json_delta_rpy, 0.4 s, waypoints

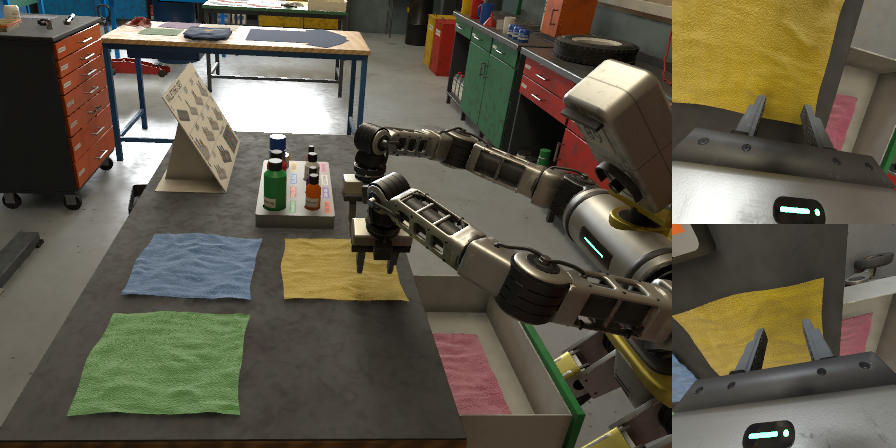R 515 -236 883, -1 2 -100, -100 0 1, 50. L 515 -63 886, -1 -37 -93, -100 0 1, 50. Base. Camera 685 892 1474, -8 -89 -46, -100 6 6

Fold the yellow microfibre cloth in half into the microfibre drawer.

{"right": {"position": {"x": 39.8, "y": -10.3, "z": -22.4}, "rotation": {"roll": -1.3, "pitch": -0.4, "yaw": 0.0}}, "left": {"position": {"x": 39.4, "y": -11.2, "z": -22.6}, "rotation": {"roll": -1.5, "pitch": -0.4, "yaw": 0.1}}, "base": {"forward": 0.1, "left": 0.1, "turn_left": 0.0}}
